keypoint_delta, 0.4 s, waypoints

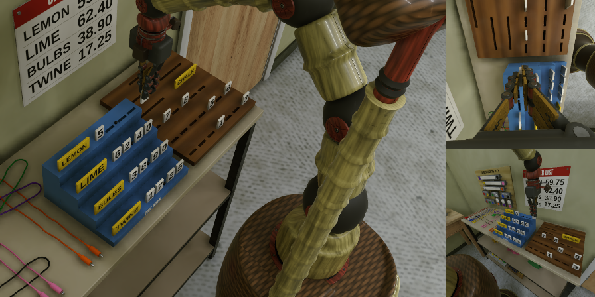R -7 1116 1106, 0 100 1, 82 1 -57, 5. Camera 1302, 13 76 64, 99 -17 0

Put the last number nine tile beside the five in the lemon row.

R436497423503500495495500501
